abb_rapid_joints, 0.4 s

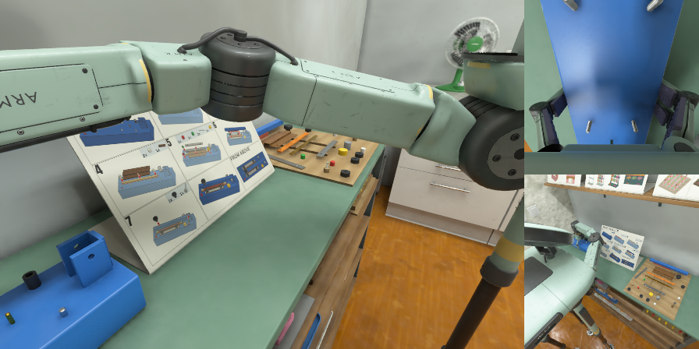R joints -21 103 -100 61 -75 87 -8, 638 512 34, 2 1 -100, 100 -2 2, 110. Torso joints 607. Base. Camera 323 460 323, 46 -77 -45, -86 -51 0
MoveAbsJ [-21.1,103.4,-99.7,61.3,-74.8,87.4,-7.6], vmax, fine, tool0;
g_MoveTo 109.8;
Set_torso [607.4];
Set_base [0.0,0.0,0.0];

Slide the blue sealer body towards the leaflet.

MoveAbsJ [-19.4,105.4,-98.2,74.0,-73.2,86.5,2.4], vmax, fine, tool0;
g_MoveTo 100.1;
Set_base [-0.1,0.0,0.0];
